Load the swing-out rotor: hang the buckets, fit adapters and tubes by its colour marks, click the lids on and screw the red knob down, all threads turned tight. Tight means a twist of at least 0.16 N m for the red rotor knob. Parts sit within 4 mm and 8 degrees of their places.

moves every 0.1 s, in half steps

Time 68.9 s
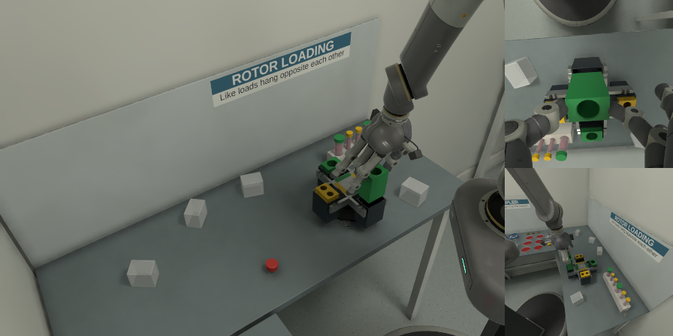C541 R567699464491599512409497458051t500461675i530594676m500535678r470604673e589544409

R501506494e496502503
Re499500502
hold
R499502502
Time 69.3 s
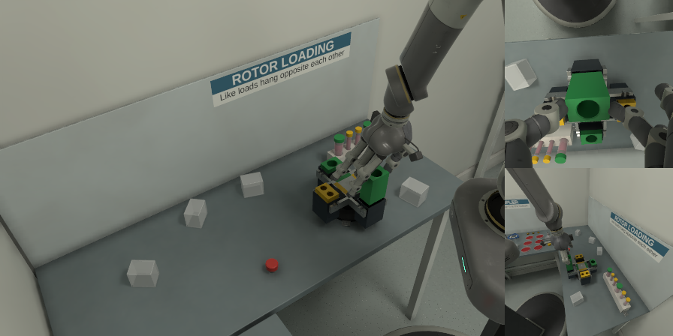C541 R567699464491599511409497458051t500461675i530594676m500535678r470604673e588544410

R500514500
R500528500
R500544500498500499500
R500556500
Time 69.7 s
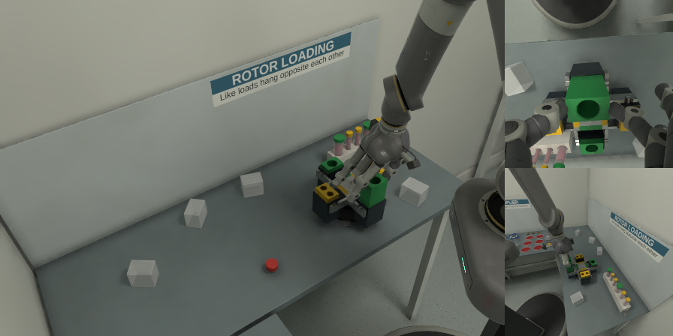C541 R567707464492599510409497458051t500461675i530594676m500535678r470604673e585547416

R500560500
R500558500t500513498m500482496r500503498
R500548500501500503500t500505499m500493499r500501499
R500532500t500499500m500501500r500501500
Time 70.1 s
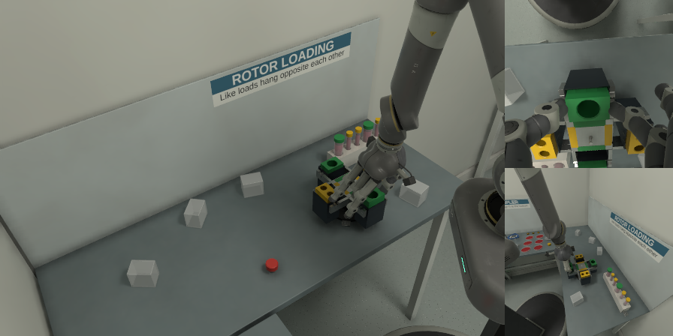C541 R567719464491599510409497458052t500461676i530594676m500536678r470603673e585554433

R500514500t500498500m500502500
Rt500497500m500502500r500502499
Rt500496500m500503500
Rt500495500i500514493m500505500r500509494
